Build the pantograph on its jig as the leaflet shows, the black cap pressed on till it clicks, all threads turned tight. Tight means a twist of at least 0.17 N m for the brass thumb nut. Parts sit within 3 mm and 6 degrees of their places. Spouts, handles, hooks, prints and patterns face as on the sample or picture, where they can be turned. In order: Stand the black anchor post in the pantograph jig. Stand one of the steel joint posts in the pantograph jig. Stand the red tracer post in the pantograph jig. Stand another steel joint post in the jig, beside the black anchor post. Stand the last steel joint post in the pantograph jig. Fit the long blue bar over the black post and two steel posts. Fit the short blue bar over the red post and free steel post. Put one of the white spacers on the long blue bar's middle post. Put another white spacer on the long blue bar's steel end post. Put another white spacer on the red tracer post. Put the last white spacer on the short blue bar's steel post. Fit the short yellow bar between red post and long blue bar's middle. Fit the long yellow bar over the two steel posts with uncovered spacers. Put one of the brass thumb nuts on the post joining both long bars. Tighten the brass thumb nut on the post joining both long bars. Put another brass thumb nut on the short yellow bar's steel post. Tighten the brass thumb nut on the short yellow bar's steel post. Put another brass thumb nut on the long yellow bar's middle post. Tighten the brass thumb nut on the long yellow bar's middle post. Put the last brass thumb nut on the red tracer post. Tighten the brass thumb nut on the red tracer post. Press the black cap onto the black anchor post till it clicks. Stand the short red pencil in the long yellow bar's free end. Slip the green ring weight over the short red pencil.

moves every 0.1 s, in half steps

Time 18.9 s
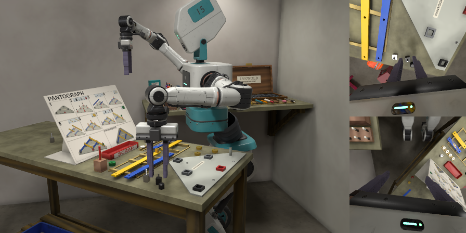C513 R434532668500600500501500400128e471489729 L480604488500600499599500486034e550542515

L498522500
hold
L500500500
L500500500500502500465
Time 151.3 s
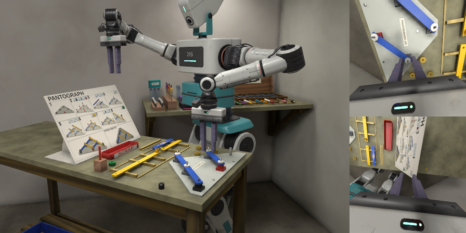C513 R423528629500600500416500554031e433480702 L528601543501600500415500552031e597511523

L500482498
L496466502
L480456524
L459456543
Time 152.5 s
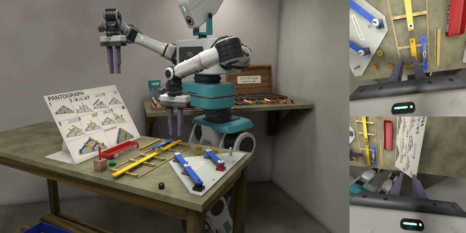C513 R423528629500600500416500554031e433479702 L494594578501600500415501552031e543503522

L465540537
L485538515
L496522502
hold
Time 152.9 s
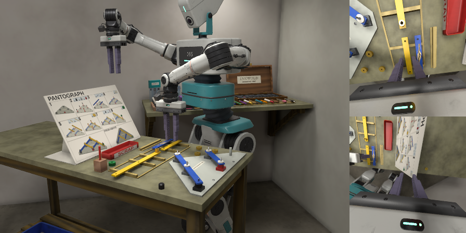C513 R423528629500600500416500554031e433479702 L491600581501600500415501552031e534508526

hold
L500500500
hold
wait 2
L500514498
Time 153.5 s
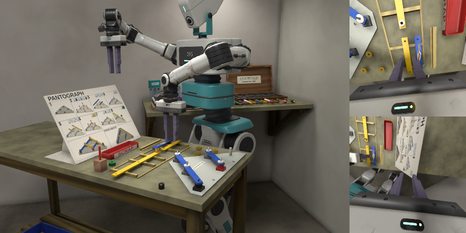C513 R423528629500600500416500554031e433479702 L491600581500600500415500552031e535508525

L500528498
L500534500
L500530500
L500518500
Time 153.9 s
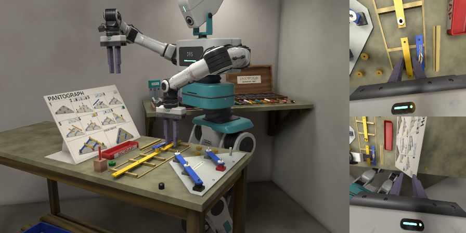C513 R423528629500600500416500554031e433479702 L491607581500600500415500552031e534511526

hold
hold
L500500500500500500469
hold
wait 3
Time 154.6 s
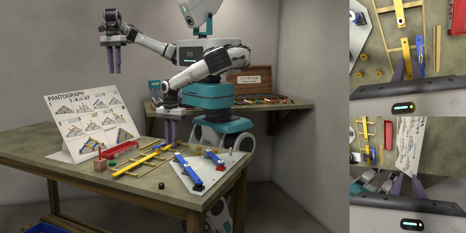C513 R423528629500600500416500554031e433479702 L491607581500600500415500552020e533512526

hold
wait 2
L500484500
L502464498
L505444488500504500500e519462493
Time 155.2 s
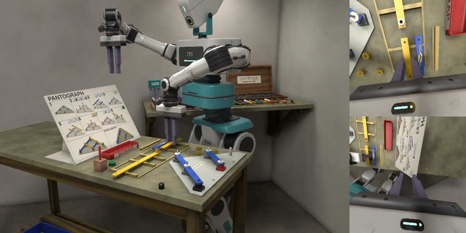C513 R423528629500600500416500554031e433479702 L491604581500600500415500552020e534510525

L512432471500508500500
L522438446500516500500
L530454425500522498500
L536474413500526498500
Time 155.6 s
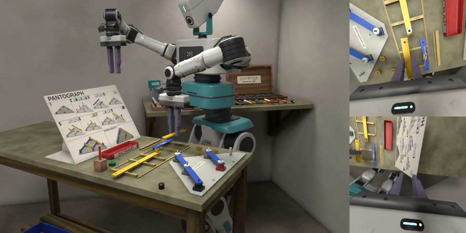C513 R423528629500600499416500554031e433479702 L495591570500600500421500562020e548503521

L539488407500530500500
L539496405500530500500
L539500405498530500500
L537500405498530498500e576502502
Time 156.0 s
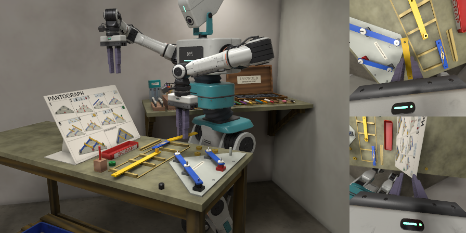C513 R423528629500600499416500554031e433479702 L503589549499600501437499577020e570505518

L537500405498530498500
L537500405498530500500
L539502405498530500500
L539502405498530500500
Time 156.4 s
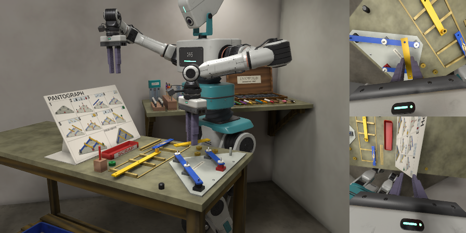C513 R423528629500600499416500554031e433480702 L512589529500600500455500589020e585507520

L537504407500530500500
L534512415500526500500
L529518430498522498500
L517526459498514498500
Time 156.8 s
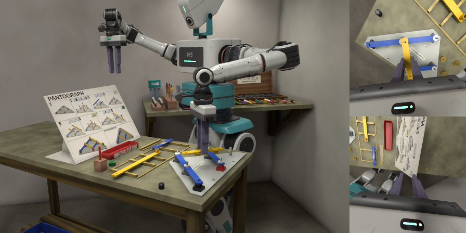C513 R423528629500600499416500554031e433480702 L519592510500600501473499596020e592509522

L507528483498506500500
L502518496
hold
hold
hold
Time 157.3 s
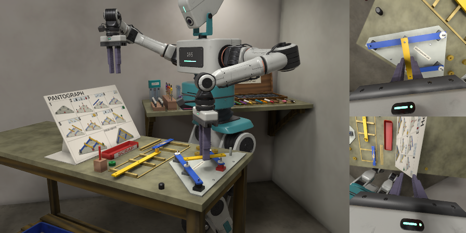C513 R423528629500600500416500554031e433480702 L520596508500600500476500597020e592510522

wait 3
L498502500
L496506500500502500500
L496510500
L498510500e492496499
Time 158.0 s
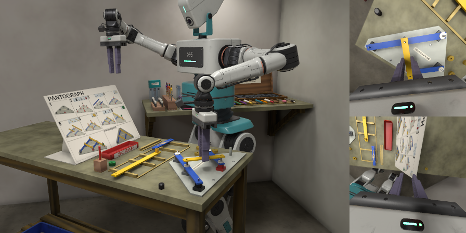C513 R423528629500600500416500554031e433480702 L519597508500600500477500597020e591510521

L500510500e494496498
L500508500e498496500
L502512500
L502514500
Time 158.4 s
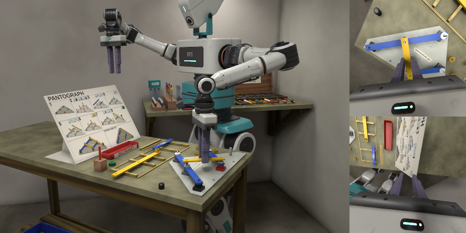C513 R423528629500600500416500554031e433480702 L519599508499600500477500597020e591509521

L502514500
L500510500
L500506500
L500506500
